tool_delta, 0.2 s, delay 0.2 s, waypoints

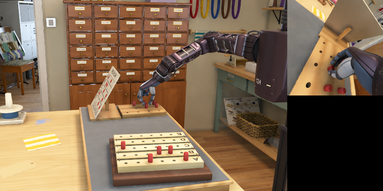R 20 398 1317, 0 100 0, -100 0 7, 16, tips 13 25 104, 20 53 106, 6 54 105, -8 34 55, -18 33 50. Base. Camera 480, 0 27 96, 100 -2 0

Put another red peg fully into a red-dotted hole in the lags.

R500500510500500500484t500505500i499490499m500492500r500500500l500500499 B500500500
